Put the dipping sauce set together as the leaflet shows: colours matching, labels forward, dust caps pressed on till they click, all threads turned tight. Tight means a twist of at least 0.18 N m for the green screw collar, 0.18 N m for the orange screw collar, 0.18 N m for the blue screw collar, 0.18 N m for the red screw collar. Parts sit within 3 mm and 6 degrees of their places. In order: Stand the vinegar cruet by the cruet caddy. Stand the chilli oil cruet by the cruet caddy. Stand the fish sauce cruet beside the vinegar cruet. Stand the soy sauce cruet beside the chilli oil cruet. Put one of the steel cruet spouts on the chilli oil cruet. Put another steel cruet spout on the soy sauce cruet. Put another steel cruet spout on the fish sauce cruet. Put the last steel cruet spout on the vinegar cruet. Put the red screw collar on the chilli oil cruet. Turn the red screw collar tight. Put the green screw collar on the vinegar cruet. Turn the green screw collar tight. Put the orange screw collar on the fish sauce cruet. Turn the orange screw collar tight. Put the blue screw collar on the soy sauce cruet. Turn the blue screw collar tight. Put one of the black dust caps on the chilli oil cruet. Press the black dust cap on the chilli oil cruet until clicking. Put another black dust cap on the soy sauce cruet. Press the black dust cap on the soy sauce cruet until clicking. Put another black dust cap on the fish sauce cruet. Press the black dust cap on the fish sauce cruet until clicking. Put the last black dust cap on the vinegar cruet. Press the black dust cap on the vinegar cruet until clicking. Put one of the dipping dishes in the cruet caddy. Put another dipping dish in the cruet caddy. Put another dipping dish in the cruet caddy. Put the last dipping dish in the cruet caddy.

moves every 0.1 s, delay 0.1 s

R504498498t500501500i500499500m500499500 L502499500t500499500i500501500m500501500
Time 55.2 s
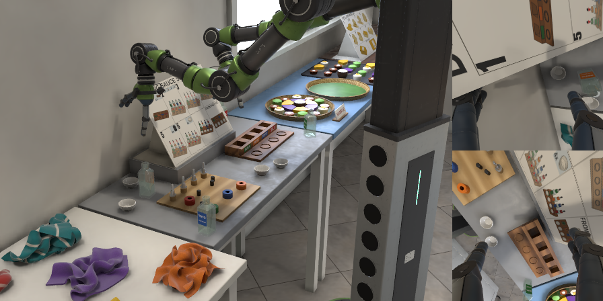C524 R501681783500600500437500578126t500425646i512574647m488574647e565599760 L419681736459588525553545428126t500575645i512426647m488426647e504635687

R504500503501498502500t500509500i500491500m500491500 L503496498501500501500t500491500i500509500m500509500
R503503510503496504500t500512500i500488500m500488500 L504492495502501503500t500488500i500512500m500512500
R507509524505490507500t500511500i500489500m500489500 L507485490504502507500t500489500i500511500m500511500
R513515538507482509500t500510499i500490499m500490499 L509478485505503510500t500489500i500511500m500511500
R526519553509471509500t500511500i500489500m500489500 L513469479507504514500t500489500i500511500m500511500
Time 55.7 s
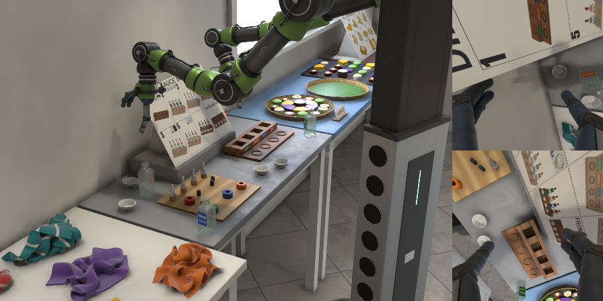C524 R501684790494600504430493572104t500439646i512560647m488560647e567602761 L420677733454584529549550429105t500562646i512440647m488440647e508639683

R541522565510460507500t500511500i500489500m500489500 L518461473507504517500t500489500i500511500m500511500
R559522569509452501500t500512500i500488500m500488500 L523456464505507518500t500489500i500511500m500511500
R575520567506448495500t500511500i500489500m500489500 L528453456501511519500t500489500i500511500m500511500
R587516558502449489500t500511500i500489500m500489500 L533463449492521515500t500489500i500511500m500511500
R595514546497452485500t500501500i500499500m500499500 L537480445480533509500t500500499i500501500m500501500
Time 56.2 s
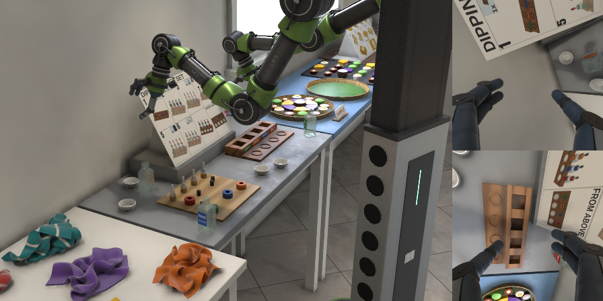C524 R523693817488599506402487515071t500456646i512543647m488543647e582621766 L429660719440570539525562426072t500545646i512456647m488456647e524651671

R591513541496453486500t500507499i500494499m500494499 L542500445469543500500t500493499i500505499m500505499
R581513541498453490500t500504500i500496500m500496500 L546516448462549492500t500496500i500504500m500504500
R570514543500451495500i500495500m500495500 L553525453461550486500t500493500i500505500m500505500
R563513541501450497500t500506500i500495500m500495500 L560528457463549482500t500485498i500512499m500512499
R559511535502449499500t500514498i500489499m500489499 L564526460467548482500t500496500i500503500m500503500
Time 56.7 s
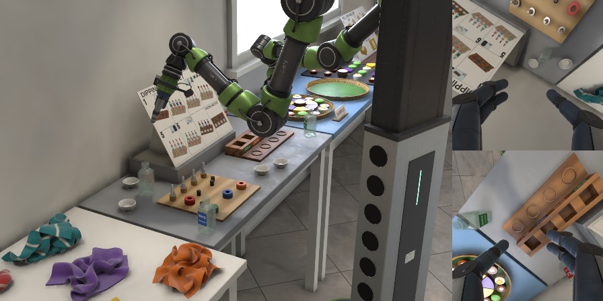C524 R555699835499600499414498449059t500462646i512537647m488537647e601637765 L449666699474592530471523407056t500536645i512463647m488463647e534656664

R556509528502449499500t500501500i500499500m500499500 L564523463472547484500t500502500i500499500m500499500
R552507519502449500500t500496500i500502500m500502500 L556518467476546489500t500507501
R549505511502449500500 L544514472481544494500i500497500m500497500
R545503502502450500500 L530511479486538498500
R542501495502452500500t500499500 L519508485490529500500
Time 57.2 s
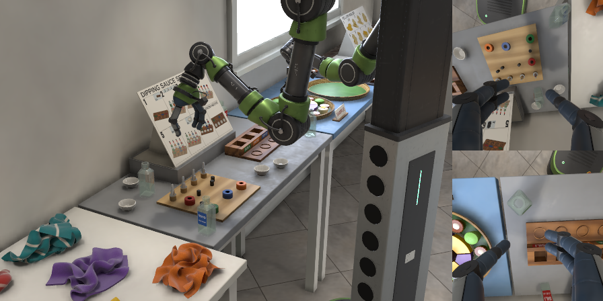C524 R574702844500600499463499407056t500462645i512536646m488536646e616647758 L471673687500600507425504434059t500538645i512463646m488463646e547659657

R536499489501457500500 L510505492494518501500
R529498486501463500500 L505502496
R521497487501472500500
R514498489501481500500
R509498493500489500500
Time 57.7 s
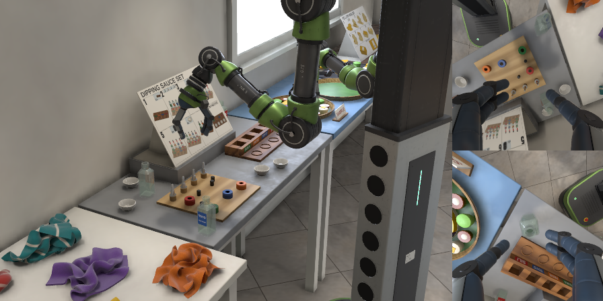C524 R587702840500600501519501402057t500462645i512536646m488536646e630655746 L474675684500600500412500452059t500538645i512462646m488462646e555660653

hold
hold
R501499499500499500500
hold
hold
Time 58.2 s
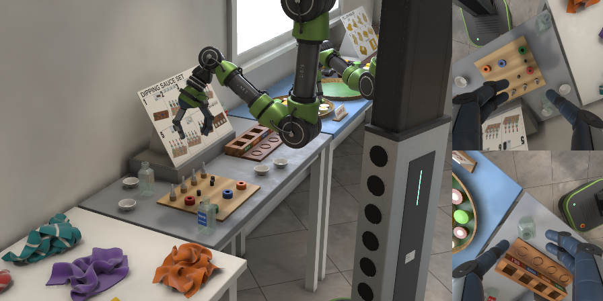C524 R588701839500600500524500403057t500462645i512536646m488536646e631656745 L474675684500600500413500452059t500538645i512462646m488462646e555660653

hold
hold
hold
R501499499 L501499498
R502499498
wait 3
R500501499
R499505500
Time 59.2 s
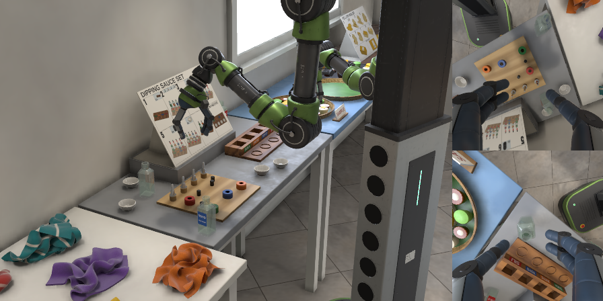C524 R589701839500600500524500403057t500462645i512536646m488536646e631656745 L474675684500600500413500451059t500538645i512462646m488462646e555660653

R497511500
R497522500
R497533500500499501500
R498542500
R499543499
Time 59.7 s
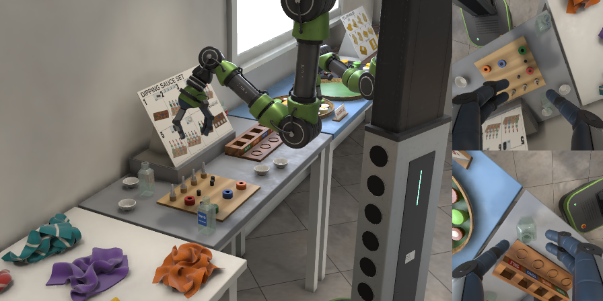C524 R587708839500600500524500403057t500462645i512536646m488536646e631656745 L474675684500600500413500451059t500538645i512462646m488462646e555660653

R500536499500500500500
R500525499
R500514499
hold
hold
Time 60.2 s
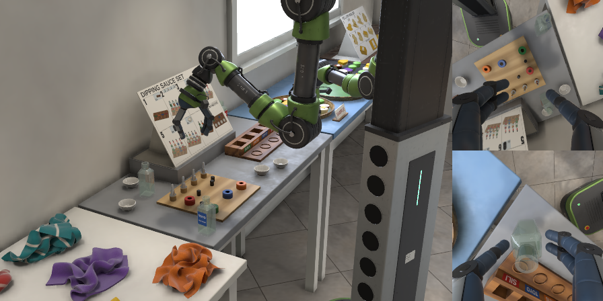C524 R587722839500600499525499403057t500462645i512536646m488536646e631655746 L474675684500600500413500451059t500538645i512462646m488462646e555660653

hold
hold
R501499500500502500500t500505500i500495500m500495500
R501499500500504500500
Rt500505500
Rt500505500i500495500m500495500
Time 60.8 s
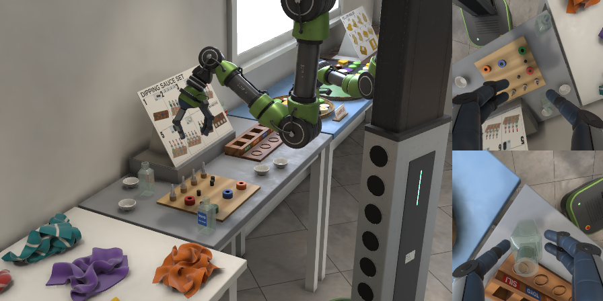C524 R587722839500600500522500402050t500466645i512533646m488533646e630655746 L474675684500600500413500451059t500538645i512462646m488462646e555660653

Rt500505500i500495500m500495500
Rt500505500i500495500m500495500
Rt500499500i500495500m500495500
R500498499t500501500i500500501m500500501
R501493499t500508498i500495499m500495499
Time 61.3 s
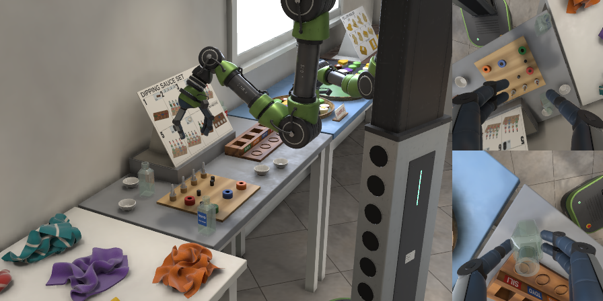C524 R587722839500600500521500402042t500469646i512528647m488528647e630655746 L474675684500600500413500451059t500538645i512462646m488462646e555660653

R500486499500501500500t500517495i500491497m500490497
R498477498500504500500t500521493i500485495m500485495
R495471496500509500500t500519494
R486472491500521500500i500484496m500484496
R476477487500535500500
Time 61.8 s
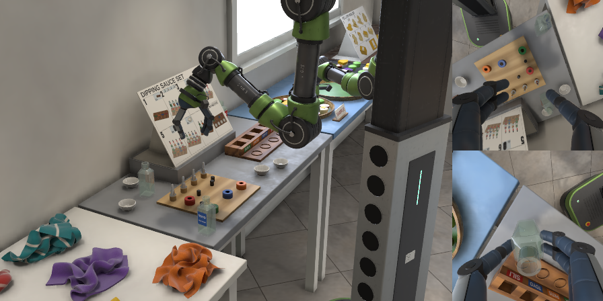C524 R586715838500600500515500401038t500472644i512528646m488528646e630655745 L474675684500600500413500451059t500538645i512462646m488462646e555660653

R465480482500550500500
R458481479500560500500
R454480477500566499500
R452480477500569499500
R450479478500569500500
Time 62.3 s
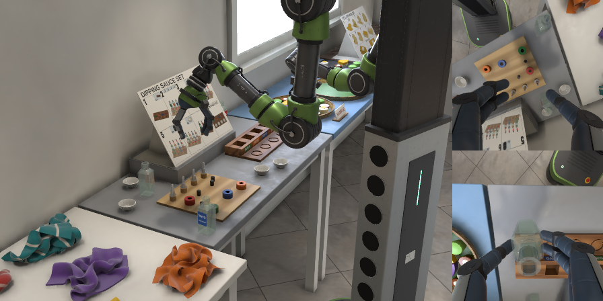C524 R573708831499600499452499412038t500472644i512527646m488528647e620652749 L474675684500600500413500451059t500538645i512462646m488462646e555660653

R449480481501568502500
R446483489502561506500
R443486498504554511500
R438488502504553515500
R436488501503557518500
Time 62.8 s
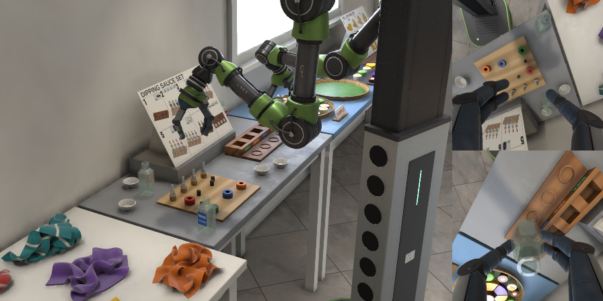C524 R551701825494600505401494484038t500472644i512527646m488528647e601639760 L474675684500600500413500451059t500538645i512462646m488462646e555660653

R440487494500563518500
R447485487495566515500
R457483477490567511500
R465481470486567507500
R473478462483565502500
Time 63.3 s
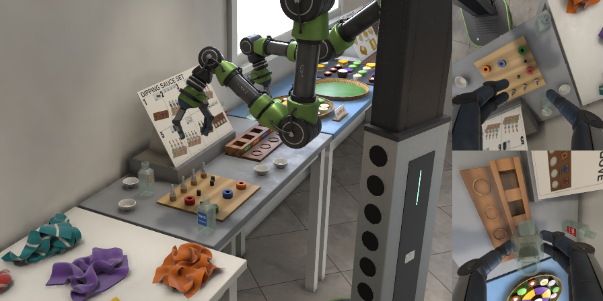C524 R525696821483597517434476571038t500472644i512527646m488528647e588625768 L474675684500600500413500451059t500538645i512462646m488462646e555660653

R480476458481562498500
R485476457482555495500
R487479460485550494500
R484482467489546495500
R480484474493543498500
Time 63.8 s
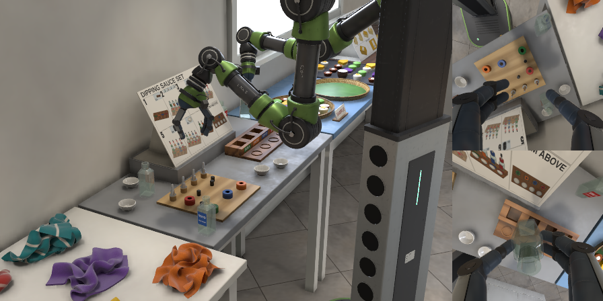C524 R518688806496600505502495600038t500472644i512527646m488528647e588626766 L474675684500600500413500451059t500538645i512462646m488462646e555660653

R482488482496535499500
R486491489498525500500
R493495494499514501500
hold
hold
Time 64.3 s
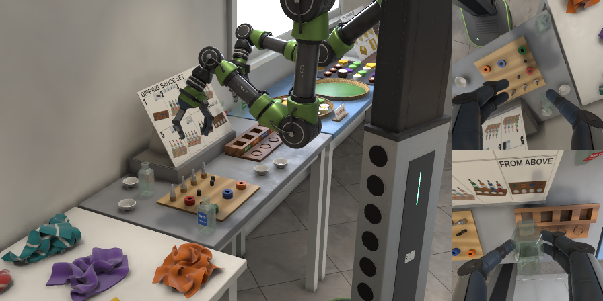C524 R511683798500600500548500588038t500472644i512527646m488528647e589630762 L474675684500600500413500451059t500538645i512462646m488462646e555660653

R501498500
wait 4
R502498500
hold
hold
hold
R502500499
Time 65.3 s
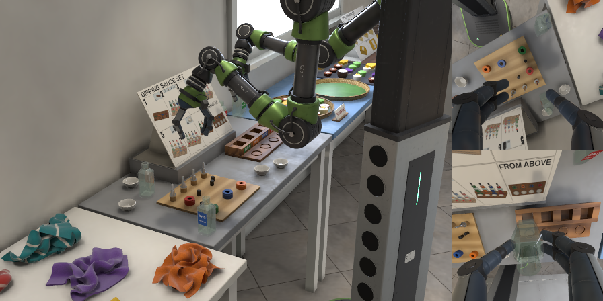C524 R511683798499600500548501588038t500472644i512527646m488528647e589630762 L474675684500600500413500451059t500538645i512462646m488462646e555660653

R502504499e499503501 L501504500e499505501
R501512499e499511501 L501512500e499513501
R501521500e498519501 L502522499e500521500
R501529500e498524501 L501530499e501526499
R501531500e499526501 L501532500e502527499
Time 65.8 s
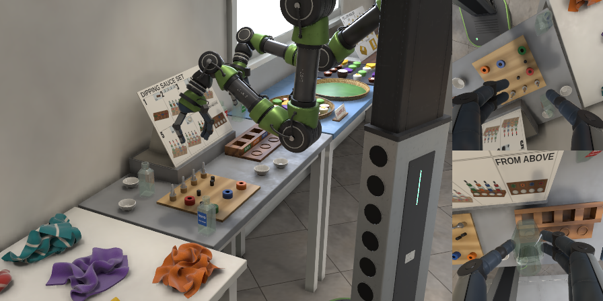C524 R511689798499600500548501588038t500472644i512527646m488528647e589636762 L474681684500600500413500451059t500538645i512462646m488462646e556665653

R501529500e499526501 L501529500e500527500
R502526499t500517495i500484495m500483495e499526501 L502527500e500527500
R502523499e499525501 L502524499e499527501
R502518499e499525501 L501519499e496526502
L501510499
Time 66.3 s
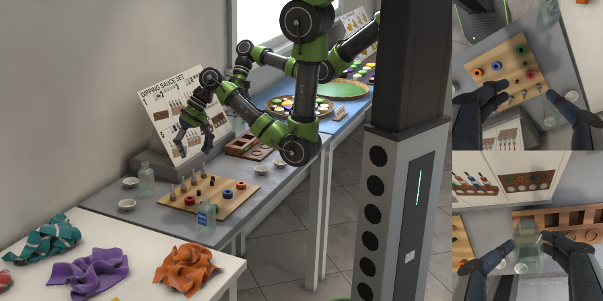C524 R511701798499600500548501588038t500472644i512527646m488527646e589647762 L474692684500600500413500451059t500538645i512462646m488462646e556676653

hold
hold
hold
R502503499500501499500
R501507498
R501514498
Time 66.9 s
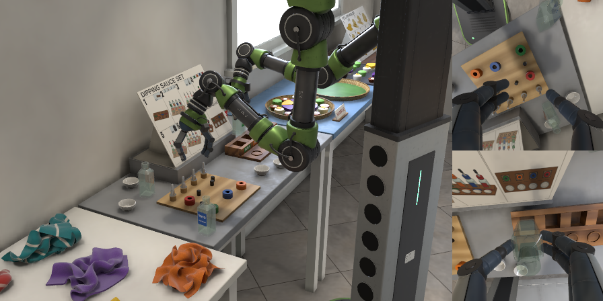C524 R511702798499600500548501588038t500472644i512527646m488527646e589649762 L474693684500600500413500451059t500538645i512462646m488462646e555678653

R501519499501500500500
R502519499
R502515499
hold
hold
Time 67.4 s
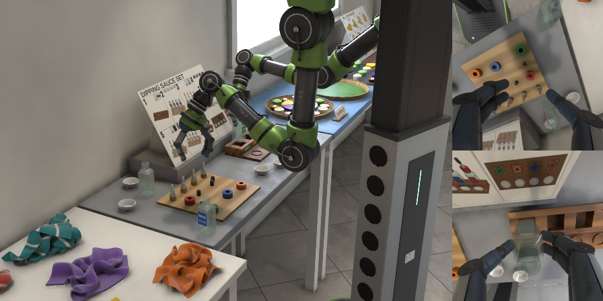C524 R511709798500600500549500587038t500472644i512527646m488527646e589649761 L474693684500600500413500451059t500538645i512462646m488462646e555678653

hold
hold
R501499500
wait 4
R501499501
R501503501
R501508501
